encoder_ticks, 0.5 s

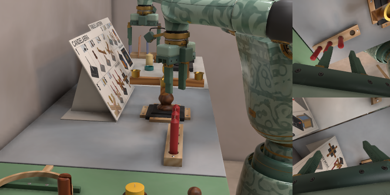R joints 129 62 -96 102 -121 125 -73, 517 -339 202, 0 0 -100, -94 34 0, 110. L joints 129 50 -102 109 -110 111 -33, 508 239 166, -2 0 -100, -80 -60 2, 44. Torso joints 171. Base. Camera 732 1191 432, -14 -95 -29, -99 14 1
3521,2754,951,3214,673,3473,1218,110,3520,2622,884,3286,796,3309,1678,44,171,0,0,2048

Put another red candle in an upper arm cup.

3521,2754,950,3214,673,3473,1218,110,3488,2634,880,3301,778,3277,1714,44,171,0,0,2048
